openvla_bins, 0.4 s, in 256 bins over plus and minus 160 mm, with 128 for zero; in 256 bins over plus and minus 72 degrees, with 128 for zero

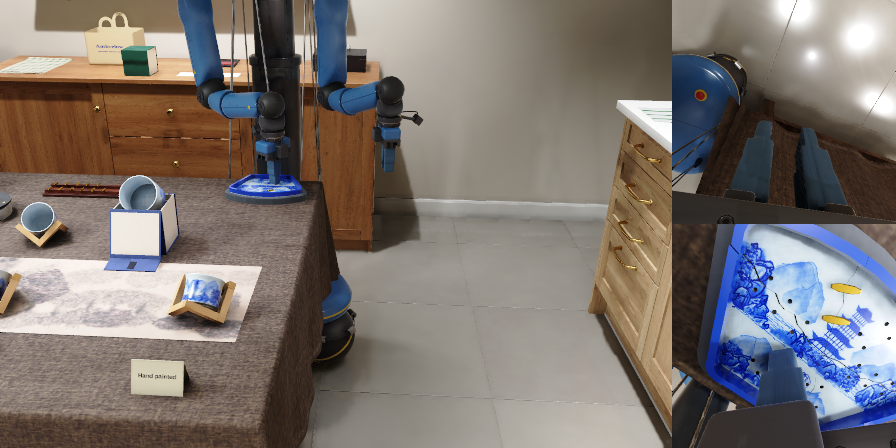R -181 -132 1937, 0 91 42, -66 32 -68, 0. L 151 -170 1920, 0 91 42, 13 42 -90, 22. Base. Camera 1515, 0 -91 -42

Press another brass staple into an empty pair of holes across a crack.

128 136 132 128 128 128 0 128 128 128 128 128 128 60 128 128 128
